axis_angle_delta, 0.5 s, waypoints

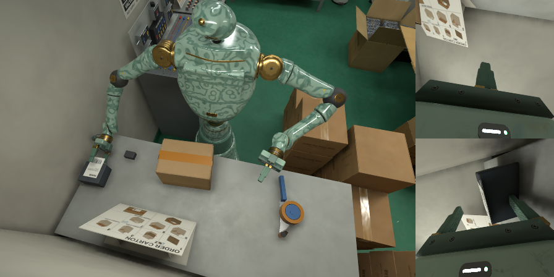R 489 -570 78, 98 -1 -17, -17 0 -99, 105. L 468 287 241, 92 -37 -15, 37 93 0, 0. Base. Camera 803 134 1148, -47 -11 -87, -20 98 -2

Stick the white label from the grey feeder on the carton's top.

right position: 2.4 -0.1 0.5; rotation: 0.00 -0.50 0.87 3.0; gripper: 10.4
left position: 0.2 -0.2 0.0; rotation: 0.62 0.78 -0.04 0.1; gripper: 0.0
base: 0.0 0.0 0.0
